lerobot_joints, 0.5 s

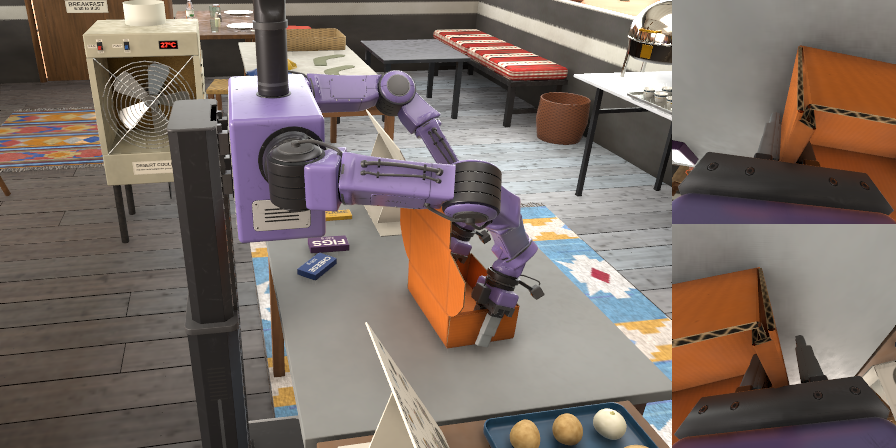R joints 92 20 45 77 -42 -81 -118, 445 -185 25, -33 -17 -93, 13 -98 13, 33. L joints 94 5 40 73 -26 -70 -113, 426 64 29, -36 1 -93, 6 -100 -4, 15. Torso joints 806. Base. Camera -44 -1211 842, 15 88 -45, 99 -16 1
{"right_j1.pos": 91.6, "right_j2.pos": 20.3, "right_j3.pos": 45.2, "right_j4.pos": 77.3, "right_j5.pos": -42.5, "right_j6.pos": -81.4, "right_j7.pos": -117.8, "right_grip.pos": 35, "left_j1.pos": 94.3, "left_j2.pos": 4.7, "left_j3.pos": 40.0, "left_j4.pos": 73.5, "left_j5.pos": -25.5, "left_j6.pos": -70.4, "left_j7.pos": -112.7, "left_grip.pos": 16, "t1.pos": 805.7, "forward.pos": 0.0, "left.pos": 0.0, "turn_left.pos": 0.0}

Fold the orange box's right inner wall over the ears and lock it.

{"right_j1.pos": 90.0, "right_j2.pos": 19.7, "right_j3.pos": 45.4, "right_j4.pos": 74.7, "right_j5.pos": -40.8, "right_j6.pos": -82.8, "right_j7.pos": -119.0, "right_grip.pos": 35, "left_j1.pos": 91.8, "left_j2.pos": 3.0, "left_j3.pos": 39.4, "left_j4.pos": 69.8, "left_j5.pos": -25.0, "left_j6.pos": -72.6, "left_j7.pos": -113.4, "left_grip.pos": 14, "t1.pos": 804.4, "forward.pos": 0.0, "left.pos": 0.0, "turn_left.pos": 0.0}
